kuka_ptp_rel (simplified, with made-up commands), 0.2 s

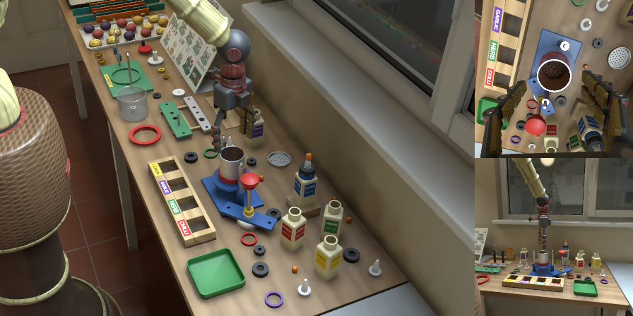R joints 6 28 26 81 0 44 47, 661 -66 1053, 0 0 -100, 80 60 0, 92. Torso joints 378. Base. Camera 516 -1274 2001, 10 76 -64, 99 -12 1

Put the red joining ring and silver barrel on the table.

PTP_REL {A1 -0.02, A2 0.25, A3 0.14, A4 -0.12, A5 0.00, A6 -0.27, A7 0.02}
